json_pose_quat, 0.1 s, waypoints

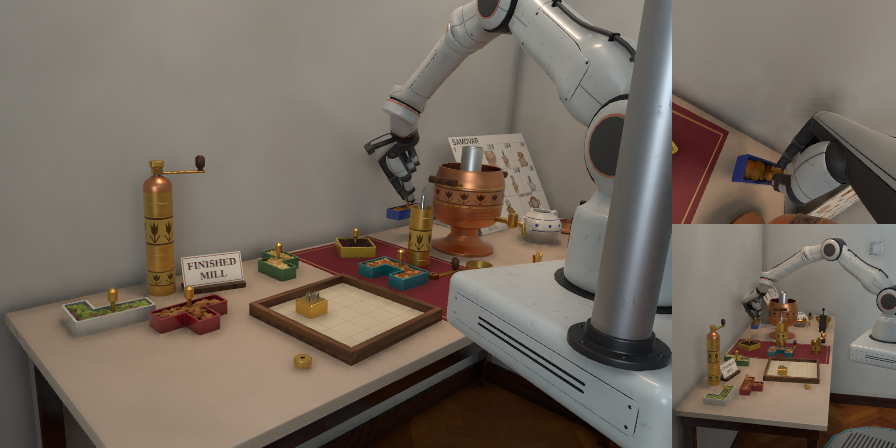R 861 -143 124, 0 -45 -89, 100 -3 1, 0, tips 21 50 176, 23 81 178, 9 63 95, -14 58 84, -30 58 76. Camera -392 597 407, 89 -38 -25, -38 -92 4
{"arm": {"position": [0.861, -0.143, 0.124], "rotation": [0.166, 0.699, 0.677, -0.163], "gripper": 0.000, "thumb": [0.021, 0.050, 0.176], "index": [0.023, 0.081, 0.178], "middle": [0.009, 0.063, 0.095], "ring": [-0.014, 0.058, 0.084], "little": [-0.030, 0.058, 0.076]}}

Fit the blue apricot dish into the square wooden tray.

{"arm": {"position": [0.823, -0.066, 0.194], "rotation": [0.145, 0.760, 0.607, -0.179], "thumb": [0.023, 0.070, 0.170], "index": [0.026, 0.062, 0.171], "middle": [0.009, 0.064, 0.089], "ring": [-0.014, 0.060, 0.079], "little": [-0.031, 0.059, 0.072]}}
